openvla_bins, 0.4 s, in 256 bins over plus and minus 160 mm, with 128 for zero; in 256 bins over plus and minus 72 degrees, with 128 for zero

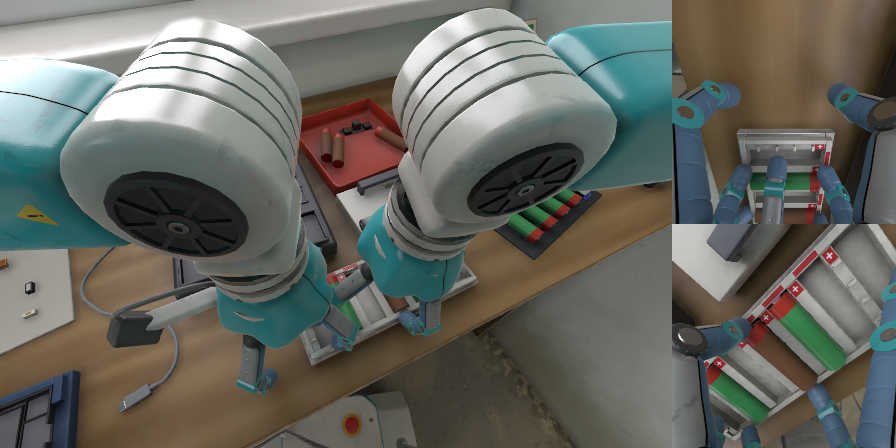R 57 66 314, -4 52 85, 42 78 -45, 63, tips 0 -40 123, 89 0 114, 0 36 123, -84 0 117. L -43 97 286, 3 59 81, -94 -27 23, 84, tips 0 50 123, 49 0 123, 0 -47 124, -49 0 123. Base. Head -7 53. Camera 312, 0 -60 -80

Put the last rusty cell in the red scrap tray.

128 128 126 133 126 129 97 128 130 126 127 128 129 128 125 124 129 128 129 128 128 128 128 128 128 194 128 128 128 128 128 128 128 126 127 128 128 128 128 128 128 128 128
